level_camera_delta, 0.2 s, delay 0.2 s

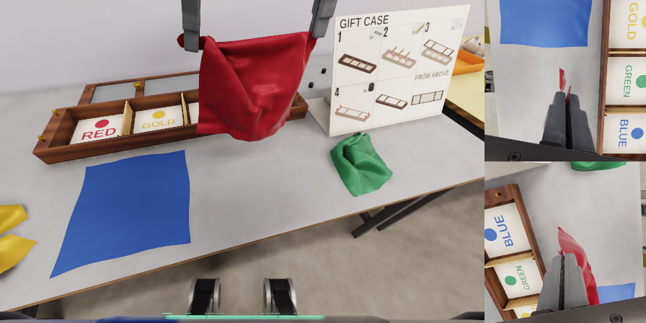R 127 113 371, 0 100 0, 26 0 -97, 2. L -76 114 319, -18 98 -5, -3 4 100, 3. Base. Head 0 52. Camera 413, 0 79 61, 100 0 0

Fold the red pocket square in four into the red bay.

R500501501500500500499 L505501501499494509498 E501500
